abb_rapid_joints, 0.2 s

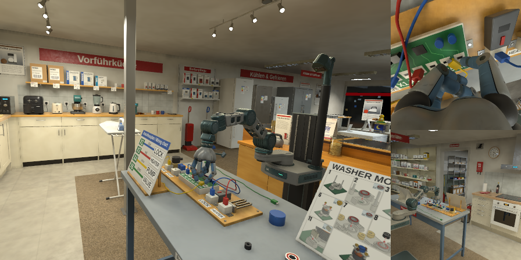R joints 7 -18 47 59 -9 62 -12, 762 113 70, 18 11 -98, 84 50 21, 0, tips 0 21 129, 26 0 157, 0 -19 96, -26 0 157. Torso joints 555. Base. Camera 1295 1003 467, -47 -87 -15, -88 47 5
MoveAbsJ [7.0,-17.5,46.8,59.1,-9.5,62.3,-11.5], vmax, fine, tool0;
g_MoveTo 0.0;
Set_thumb [0.0,20.7,129.2];
Set_index [26.1,0.0,157.1];
Set_middle [0.0,-18.9,96.1];
Set_ring [-25.8,0.0,157.2];
Set_torso [554.9];
Set_base [0.0,0.0,0.0];

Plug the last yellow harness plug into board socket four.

MoveAbsJ [6.9,-17.7,47.6,59.6,-8.8,60.9,-11.7], vmax, fine, tool0;
Set_thumb [0.0,28.4,121.0];
Set_index [26.5,0.0,157.2];
Set_middle [0.0,-23.5,97.6];
Set_ring [-25.7,0.0,157.3];
Set_base [-0.1,0.0,0.0];
